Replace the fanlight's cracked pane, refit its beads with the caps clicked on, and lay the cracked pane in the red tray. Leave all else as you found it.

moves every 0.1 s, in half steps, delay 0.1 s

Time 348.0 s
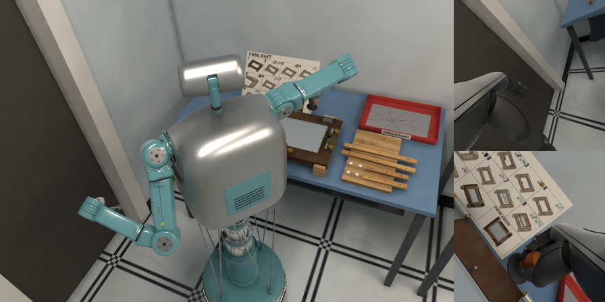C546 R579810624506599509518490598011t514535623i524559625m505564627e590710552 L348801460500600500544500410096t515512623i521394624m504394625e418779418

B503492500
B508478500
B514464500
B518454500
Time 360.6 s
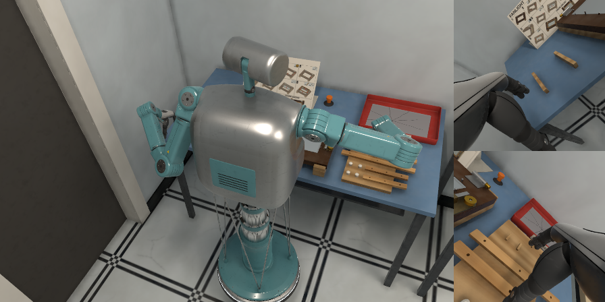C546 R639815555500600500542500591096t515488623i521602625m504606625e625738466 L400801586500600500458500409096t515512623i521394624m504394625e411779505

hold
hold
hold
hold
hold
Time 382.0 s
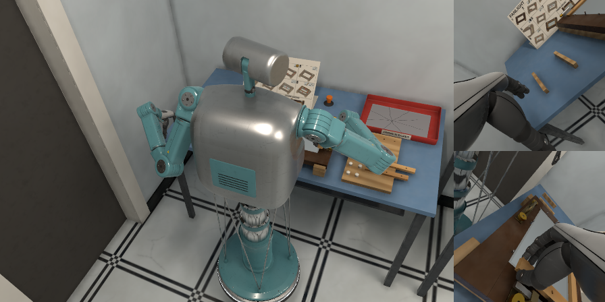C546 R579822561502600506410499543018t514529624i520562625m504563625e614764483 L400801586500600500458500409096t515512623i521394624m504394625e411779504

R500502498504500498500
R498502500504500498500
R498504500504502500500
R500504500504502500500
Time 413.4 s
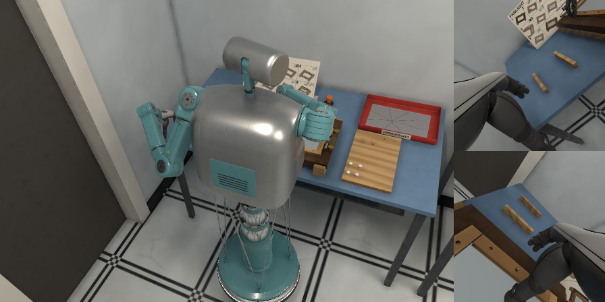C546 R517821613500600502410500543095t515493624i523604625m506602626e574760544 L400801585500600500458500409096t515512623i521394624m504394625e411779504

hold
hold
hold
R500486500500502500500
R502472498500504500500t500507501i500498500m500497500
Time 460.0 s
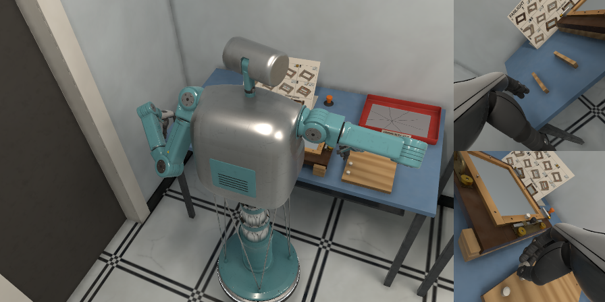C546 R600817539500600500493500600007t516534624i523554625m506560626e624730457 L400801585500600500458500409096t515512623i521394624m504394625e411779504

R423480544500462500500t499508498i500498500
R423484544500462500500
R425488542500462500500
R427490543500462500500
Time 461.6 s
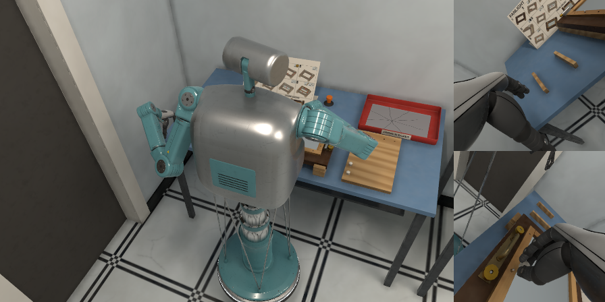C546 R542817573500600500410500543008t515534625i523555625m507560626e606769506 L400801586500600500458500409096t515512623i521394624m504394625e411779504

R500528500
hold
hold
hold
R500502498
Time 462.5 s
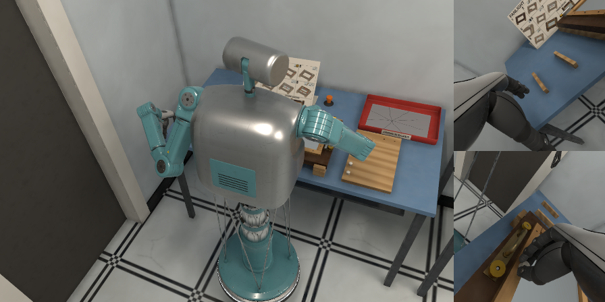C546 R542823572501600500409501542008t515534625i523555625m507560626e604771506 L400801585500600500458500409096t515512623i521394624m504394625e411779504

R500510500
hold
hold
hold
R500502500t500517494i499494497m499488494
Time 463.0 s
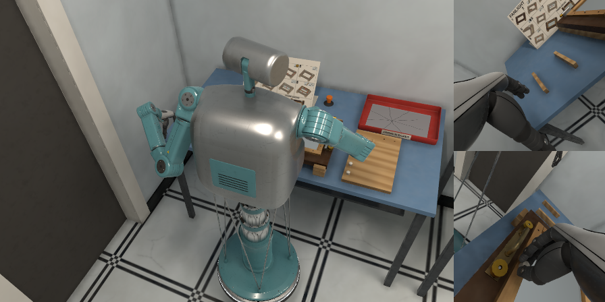C546 R541824572500600500409500542008t515535625i523555625m507560626e603772505 L400801585500600500458500409096t515512623i521394624m504394625e411779504

R500504500t501525490i498490496m498485492
R500508500t501526490i498490496
R500512500m499485493
R500514500
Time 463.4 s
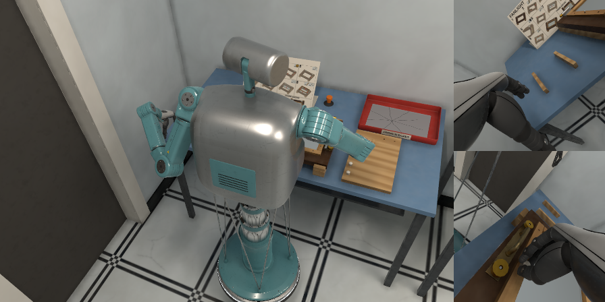C546 R541825572500600500409500542005t516536624i523553624m505559625e603772505 L400801585500600500458500409096t515512623i521394624m504394625e411779504

R500516500t501524490
hold
hold
R502506500
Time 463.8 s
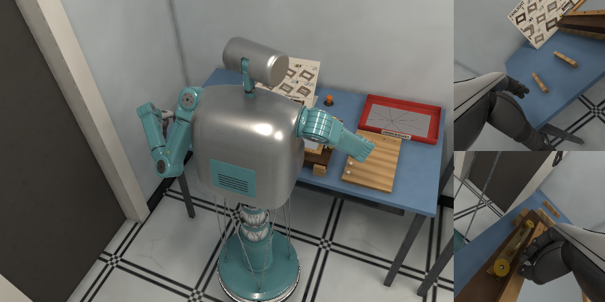C546 R541826572500600500409500542005t516536624i523552624m506559625e603772505 L400801585500600500458500409096t515512623i521394624m504394625e411779504

R502500500
R502500502
hold
hold
R500500500
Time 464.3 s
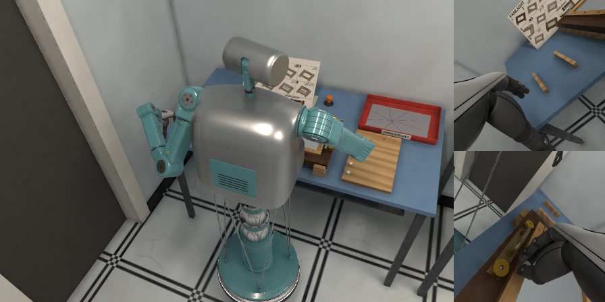C546 R541825572500600500409500542005t516536624i524552624m506560625e603772505 L400801585500600500458500409096t515512623i521394624m504394625e411779504

Rt499524490i498493497
hold
hold
R500500500
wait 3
Rt499517494i499495498m500489495
Rt500505499i500499500m500496499
Rt500499500i500501500m500501500
Rt500499500i500501500
Rt500499500i500502500m500502500
Rt500498500i500502500m500502500
Rt500494499i501509500m500506499
Rt500491499i501512500m500509499
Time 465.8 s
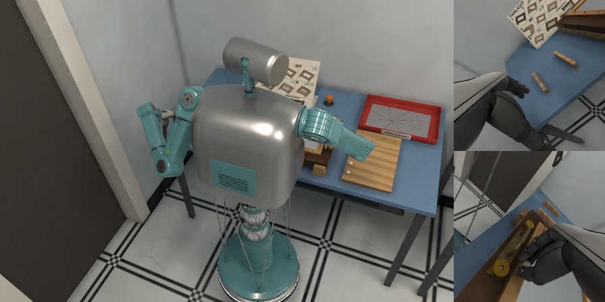C546 R541825572500600500409500542011t516533625i524555625m506563626e603772505 L400801585500600500458500409096t515512623i521394624m504394625e411779504

Rt500493500i500513501m500506500
Ri499507500m500502500
Ri499503500
hold
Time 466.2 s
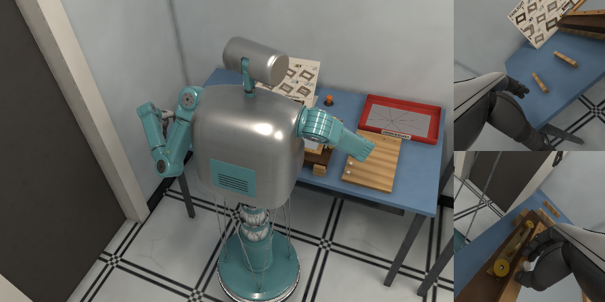C546 R541825572500600500409500542029t515525624i524568625m506570625e603772505 L400801585500600500458500409096t515512623i521394624m504394625e411779504

R500498500
R500486502500502500500
R502472502500506500500
R504456500502514500500
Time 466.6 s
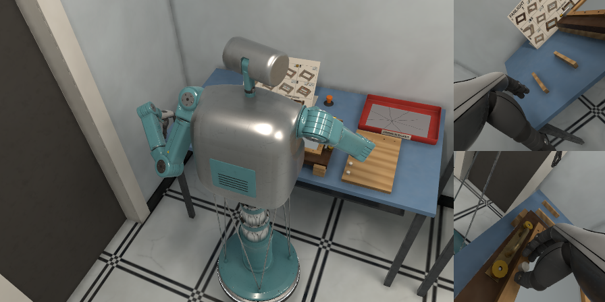C546 R541823572500600500410500543029t515525625i524569625m506569625e604772505 L400801585500600500458500409096t515512623i521394624m504394625e411779504

R508450499502524500500
R523460492500534500500
R541474488498538500500
R558488484500538500500
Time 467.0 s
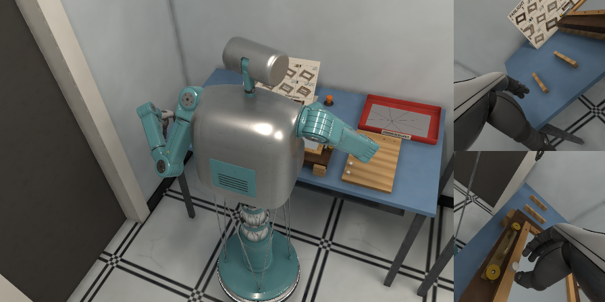C546 R545815571501600500420500559029t515525625i524569625m506569625e607770502 L400801586500600500458500409096t515512623i521394624m504394625e411779504

R568496481500538500500
R573500479500538500500
R573500479500538500500
R573502479500538500500
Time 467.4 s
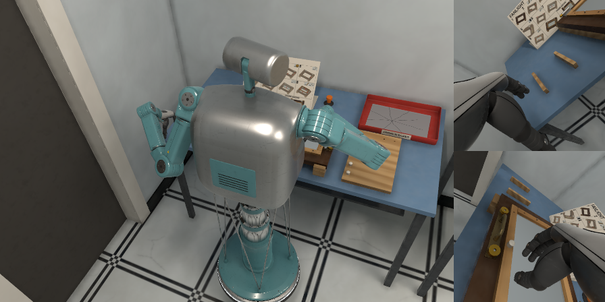C546 R559813567500600500439500579029t515525625i524569625m506569625e612767490 L400801585500600500458500409096t515512623i521394624m504394625e411779504

R573502479500540500500
R571500479500540500500
R571500479500538500500
R572500481500538500500
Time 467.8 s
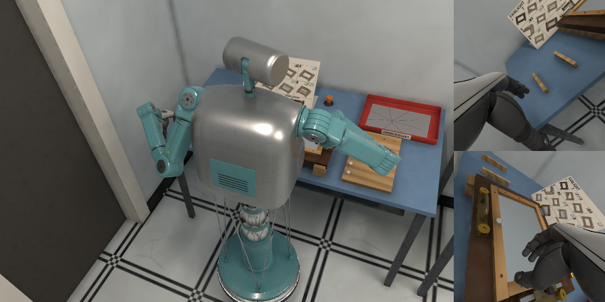C546 R574813563500600500464500593029t515525625i524569625m506569625e616761478 L400801585500600500458500409096t515512623i521394624m504394625e411779504

R575502480500538500500
R573502479500538500500
R573502479500538500500
R573500479500540500500
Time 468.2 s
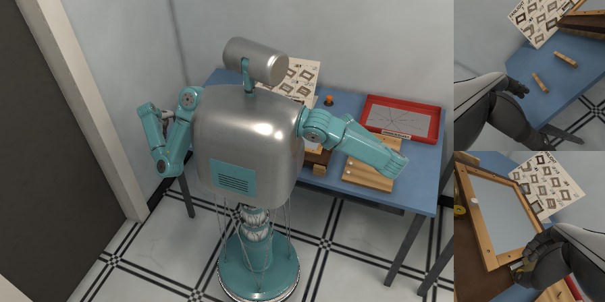C546 R589814559499600500490500600029t515525625i524569625m506569625e619755469 L400801585500600500458500409096t515512623i521394624m504394625e411779504

R573500479498540498500
R573500479498538498500
R570500481500538500500
R564502483500538500500
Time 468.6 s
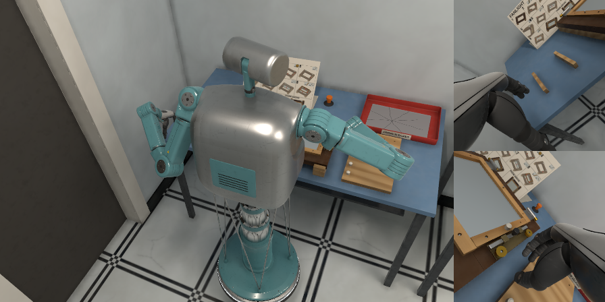C546 R604814555500600500519500598029t515525625i524569625m506569625e620750463 L400801585500600500458500409096t515512623i521394624m504394625e411779504

R556510484500536500500
R548530487500528498500
R539550488500516498500
R523556492500508500500
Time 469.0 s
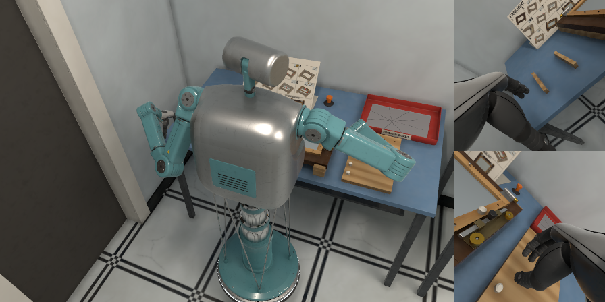C546 R615818552500600500540500592029t515525625i524569625m506569625e620748460 L400801585500600500458500409096t515512623i521394624m504394625e411779504

R508548499
R500530500
hold
hold
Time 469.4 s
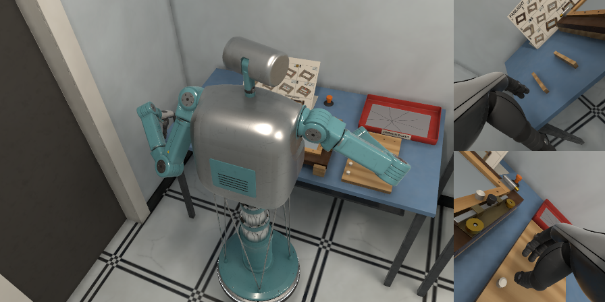C546 R617826551500600500542500591029t515525625i524569625m506569625e617753460 L400801586500600500458500409096t515512623i521394624m504394625e411779504

R498502498
R493516489
R486534478
R484550476
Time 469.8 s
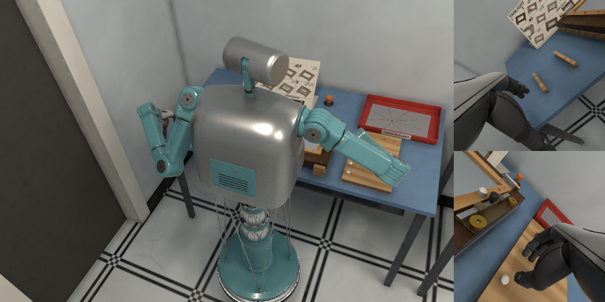C546 R617828549500600500542500591029t515525625i524569625m506569625e616754460 L400801586500600500458500409096t515512623i521394624m504394625e411779504

R488558481
R493552489498500498500
R498536496
R500518500
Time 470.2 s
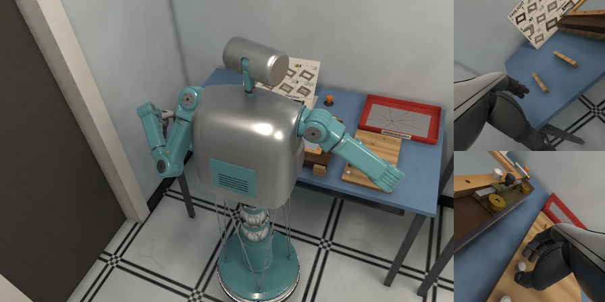C546 R614839546500600500542500591029t515525625i524569625m506569625e612759458 L400801585500600500458500409096t515512623i521394624m504394625e411779504

R500506500
hold
Rt500504500i500499501m500497500
Rt500506500i500497501m500495500
Rt500506500i500496500
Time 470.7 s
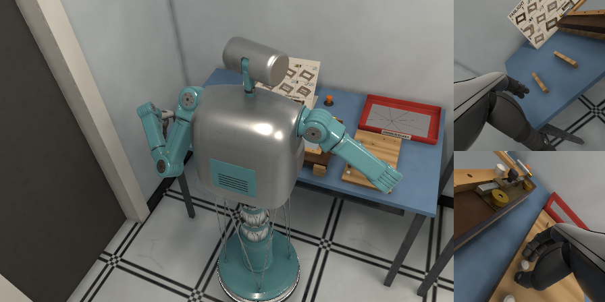C546 R614840546501600500542500591028t515525625i524569625m506569625e611761458 L400801585500600500458500409096t515512623i521394624m504394625e411779504

Rt500505500i500494500m500495500
Rt500504500i500494500m500495500
Rt500505500i500495500m500495500
Rt500505500i500494500m500495500
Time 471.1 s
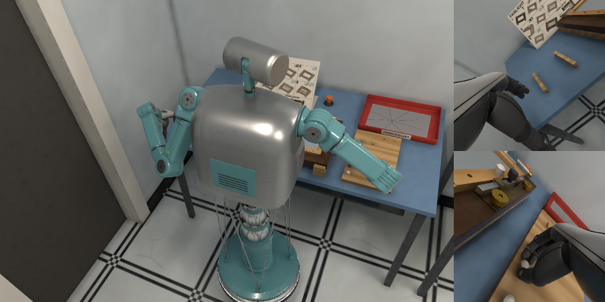C546 R614840546501600499542500591015t516532625i524563626m506562625e611761458 L400801585500600500458500409096t515512623i521394624m504394625e411779504

Rt500503500i500494500m500495500
Rt500502499i500498499m500499499
Rt500507497i499498498m500498498
Rt501512496i499497498m500497498
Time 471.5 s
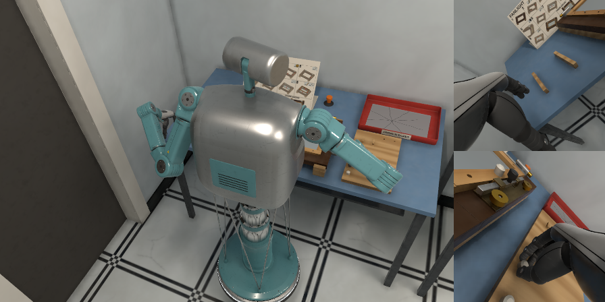C546 R614840546501600500542500591011t515533625i524558626m506559626e611761458 L400801585500600500458500409096t515512623i521394624m504394625e411779504

Rt501512496i499495498m500496498
Rm500495498
hold
hold
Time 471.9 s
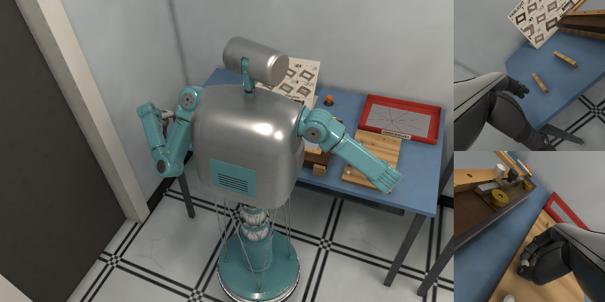C546 R614840546501600499542500591009t516536624i524560625m506560625e611761458 L400801585500600500458500409096t515512623i521394624m504394625e411779504

R500484500
R500462502500498500500e520470498
R497434506500494500500
R490416515500492500500
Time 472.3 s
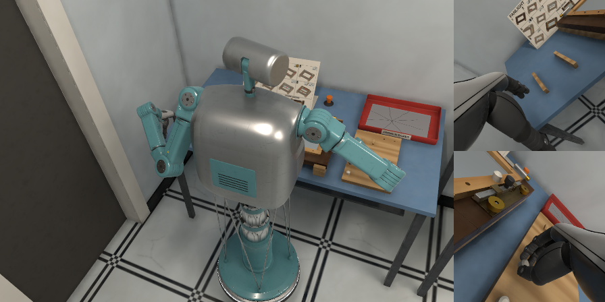C546 R614835546501600500541500591009t516536624i524560625m506560625e613758458 L400801585500600500458500409096t515512623i521394624m504394625e411779504

R472420541500488502500
R453438567500486502500
R443452584500486500500
R440458590500486500500
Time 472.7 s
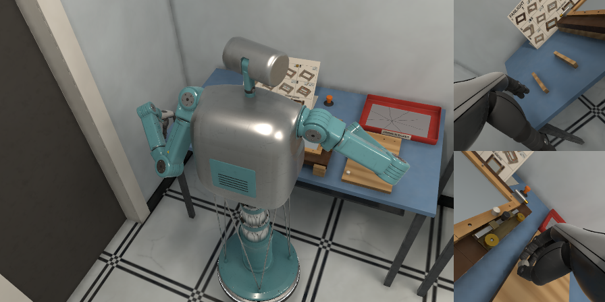C546 R608820556500600500534500594009t516536624i524560625m506560625e617754462 L400801585500600500458500409096t515512623i521394624m504394625e411779504

R438464592500486500500
R438472594500486500500
R436482594502486502500
R436490596502484502500
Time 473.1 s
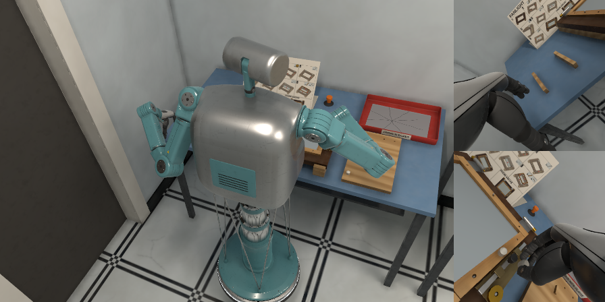C546 R595813575500600499524500597009t516536624i524560625m506560625e613766480 L400801585500600500458500409096t515512623i521394624m504394625e411779504

R436494596502486500500
R436496596500486500500
R436496596500486500500
R436496596502486500500
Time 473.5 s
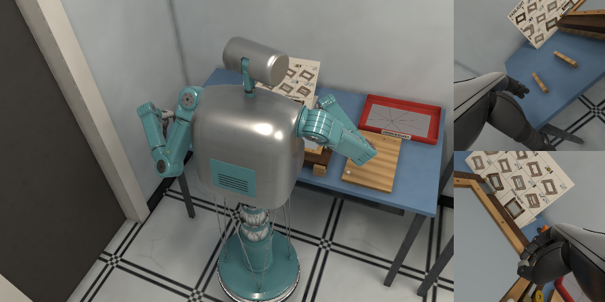C546 R581812595500600499513501599009t516536624i524560625m506560625e604772501 L400801585500600500458500409096t515512623i521394624m504394625e411779504

R436496594502486500500
R438498592502486500500
R447516581502486500500
R457536564502488500500
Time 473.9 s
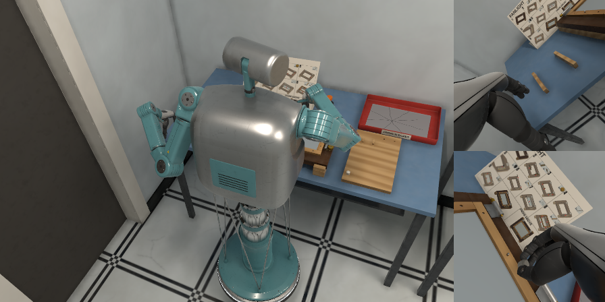C546 R568812615500600500503500600009t516536624i524560625m506560625e594772521 L400801586500600500458500409096t515512623i521394624m504394625e411779504

R476548536502492500500e471496529
R493548511
R502532498
hold
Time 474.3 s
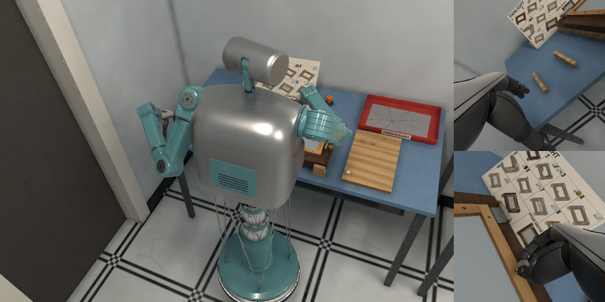C546 R564821621500600500498500600009t516536624i524560625m506560625e587770528 L400801586500600500458500409096t515512623i521394624m504394625e411779504

hold
Rt500509498
hold
R500504500
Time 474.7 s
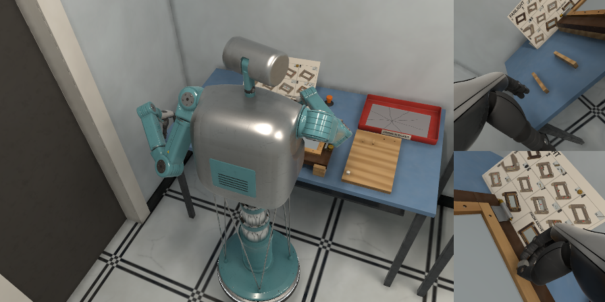C546 R564821621500600500498500600009t516535624i524559625m506559625e586771528 L400801586500600500458500409096t515512623i521394624m504394625e411779504

R500508498
R500510498498500498500
R502512498
R500512500
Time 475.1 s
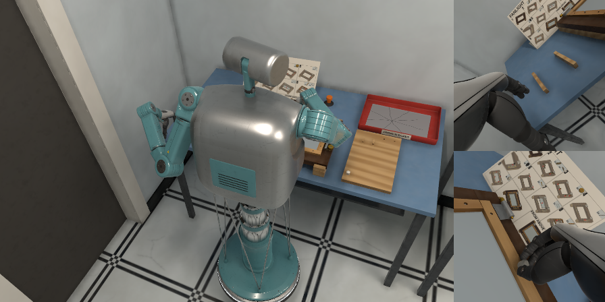C546 R564823621500600500498500600009t516535625i524559625m506559625e586771527 L400801585500600500458500409096t515512623i521394624m504394625e411779504

R500510500
hold
hold
R500502500
R500504500t502516494i498491497m500492496
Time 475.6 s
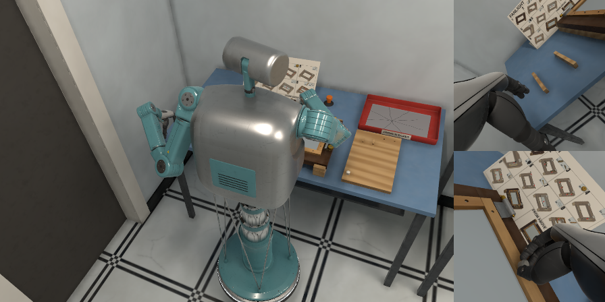C546 R564825621500600500498500600009t516535625i524559625m506559625e585772527 L400801585500600500458500409096t515512623i521394624m504394625e411779504

R500508500t503524490i498488496m499488495
R500512500t503525489i498488495m499488494
R500516500i498487496
R500518500i497488495
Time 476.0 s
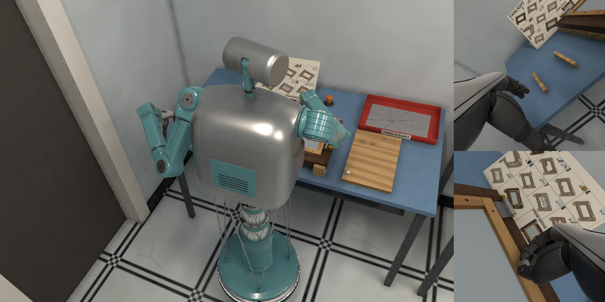C546 R564825621500600500498500600007t516536624i524558625m505558624e585772528 L400801585500600500458500409096t515512623i521394624m504394625e411779504

Rm500490496
hold
R500504498
R500498498
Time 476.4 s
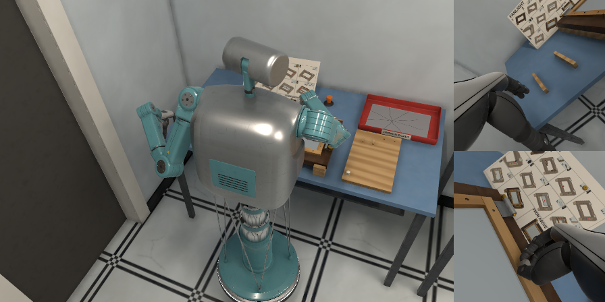C546 R564826621500600500498500600006t516536624i524557624m505557624e585772527 L400801585500600500458500409096t515512623i521394624m504394625e411779504

R500498500
hold
R500498500
hold
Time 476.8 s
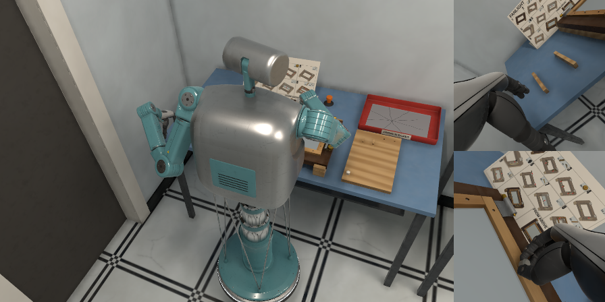C546 R564826621501600500498500600006t516536624i524558625m505557624e585772527 L400801585500600500458500409096t515512623i521394624m504394625e411779504

hold
Rt501512496i499494498m500495498
Rt500499500i500499500m500499500
Ri500501500m500501500
Rt500499500i500502500m500502500
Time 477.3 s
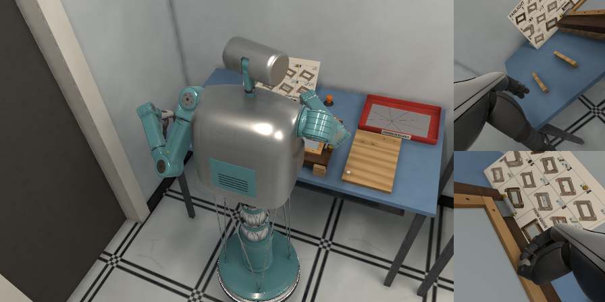C546 R564825621501600500498500600009t516535624i524559625m505558625e585772527 L400801585500600500458500409096t515512623i521394624m504394625e411779504

Rt500499500i500502500
Rt500498500i500503500m500503500
Rt500491500i500509500m500509500
Rm501509500
Rt499494500i500505500m501506500
